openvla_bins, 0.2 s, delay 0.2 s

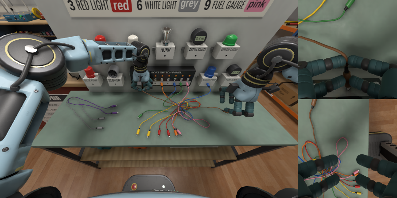R 319 38 406, 0 67 74, -8 74 -67, 26, tips 19 -21 109, 19 21 109, -19 21 109, -19 -21 109. L -38 -54 579, 1 65 76, -100 -3 4, 1, tips 19 8 110, 19 -9 110, -19 -10 107, -19 10 107. Base. Head 0 48. Camera 502, 0 -67 -74

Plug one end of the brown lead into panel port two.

128 128 128 128 128 128 58 128 128 128 128 128 128 128 128 128 128 128 128 128 127 130 130 128 128 1 128 128 128 128 128 128 128 128 128 128 128 128 128 128 128 128 128
